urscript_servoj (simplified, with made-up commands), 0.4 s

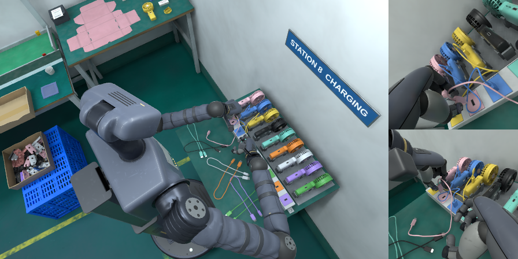R joints 45 42 -82 104 63 -25 52, 422 -1 108, -35 63 -70, 92 38 -12, 14, tips 18 26 107, 18 68 108, 7 43 74, -10 40 66, -21 39 60. L joints 13 12 -30 106 -8 -82 23, 513 136 97, 1 20 -98, -100 9 0, 3, tips 17 -35 124, 17 -60 126, 7 -45 62, -10 -43 56, -22 -42 51. Torso joints 814. Base. Camera 118 -368 1224, 15 44 -88, 82 -55 -14
right: servoj([0.7822, 0.7407, -1.4381, 1.8095, 1.0959, -0.4400, 0.9056])
right: rq_move(217)
right: set_thumb([0.018, 0.026, 0.107])
right: set_index([0.018, 0.068, 0.108])
right: set_middle([0.007, 0.043, 0.074])
right: set_ring([-0.010, 0.040, 0.066])
right: set_little([-0.021, 0.039, 0.060])
left: servoj([0.2261, 0.2165, -0.5321, 1.8512, -0.1370, -1.4288, 0.3953])
left: rq_move(248)
left: set_thumb([0.017, -0.035, 0.124])
left: set_index([0.017, -0.060, 0.126])
left: set_middle([0.007, -0.045, 0.062])
left: set_ring([-0.010, -0.043, 0.056])
left: set_little([-0.022, -0.042, 0.051])
set_torso([0.814])
set_base([0.000, 0.000, 0.0000])

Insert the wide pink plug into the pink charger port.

right: set_thumb([0.017, 0.026, 0.107])
left: servoj([0.2052, 0.2207, -0.5340, 1.8208, -0.1356, -1.3741, 0.4031])
left: rq_move(255)
left: set_thumb([0.019, -0.052, 0.118])
left: set_index([0.018, -0.042, 0.119])
left: set_middle([0.007, -0.045, 0.063])
set_base([0.000, 0.000, 0.0006])
